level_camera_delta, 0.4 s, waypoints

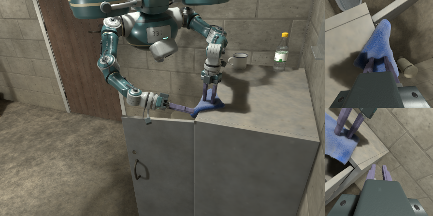R 80 473 804, 95 28 -12, 7 -59 -80, 19. L 177 509 957, -6 100 6, -78 -9 63, 30. Camera 1435, -3 49 87, 100 7 0

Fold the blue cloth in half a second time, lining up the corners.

R500500500 L524501491497499496501
